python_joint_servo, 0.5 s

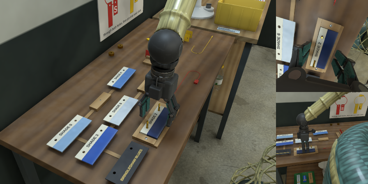R joints 121 0 58 111 -67 -53 3, 540 200 47, 1 0 -100, -100 -1 -1, 76. Torso joints 556. Camera 340 752 580, 35 -71 -61, -89 -46 3
arm.servo_j([2.115, 0.003, 1.014, 1.931, -1.163, -0.925, 0.057])
arm.gripper.move(0.076)
torso.move(0.556)

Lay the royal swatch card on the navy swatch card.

arm.servo_j([2.050, -0.098, 1.083, 1.662, -1.082, -1.055, -0.080])
